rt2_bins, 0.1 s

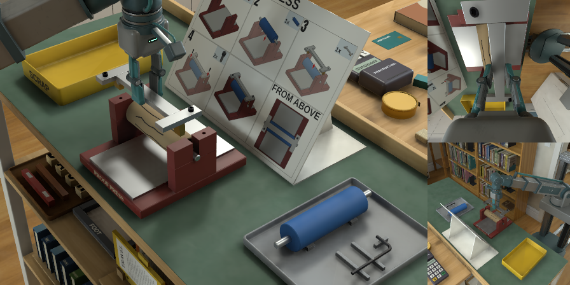R 616 -229 177, 0 0 -100, -100 -1 0, 24. Base. Camera 70 -1090 832, 50 62 -60, 78 -62 0

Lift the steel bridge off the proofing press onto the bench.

0 117 128 115 128 128 128 255 128 128 128
